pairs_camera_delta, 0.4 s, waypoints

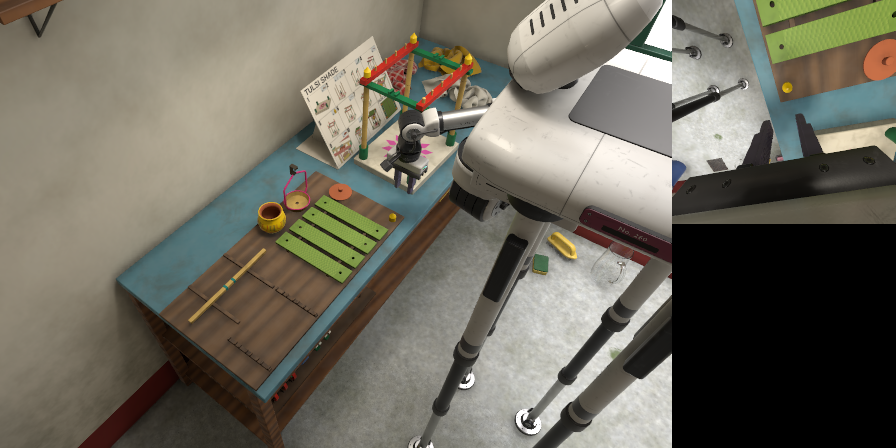R 202 -112 1457, 1 65 76, -80 -45 40, 33. Base. Camera 1189, -1 -65 -76

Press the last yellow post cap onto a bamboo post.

position x=-23 y=+59 z=+52 rotation rx=+0.3 ry=-0.6 rz=-0.2 | base forward=+0 left=+0 turn_left=+0.0
